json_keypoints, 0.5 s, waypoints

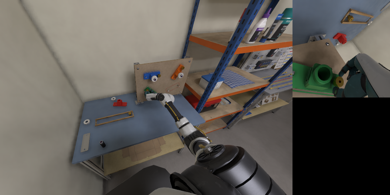R 634 -389 1011, 98 -22 0, 19 87 -46, 16, tips 15 24 124, 16 67 126, 7 45 70, -9 41 62, -22 40 57. Base. Head -30 42. Camera 65 -47 1544, 64 -37 -67, -50 -87 0
{"arm": {"points": [516.4, -363.1, 1011.4, 630.2, -404.7, 1019.8, 637.1, -373.1, 1003.1], "thumb": [15.3, 24.3, 124.5], "index": [15.7, 66.6, 125.6], "middle": [6.5, 44.8, 70.4], "ring": [-9.4, 40.8, 62.5], "little": [-21.6, 40.0, 56.8]}, "base": [0.0, 0.0, 0.000], "head": [-0.521, 0.732]}

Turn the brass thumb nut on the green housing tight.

{"arm": {"points": [516.5, -362.6, 1011.7, 631.8, -397.1, 1016.5, 635.7, -379.7, 1007.3], "thumb": [5.7, 40.5, 124.2], "index": [26.2, 51.1, 123.3], "middle": [6.5, 44.7, 69.6], "ring": [-9.5, 40.9, 62.1], "little": [-21.5, 40.0, 56.9]}}
